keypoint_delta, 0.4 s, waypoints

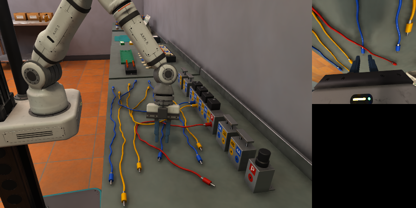R 24 456 661, -4 94 -34, 100 1 -10, 24. Base. Camera 1377, 0 44 90, 100 -1 0

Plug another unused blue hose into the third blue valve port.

R497515490497500502497500498 B500500500
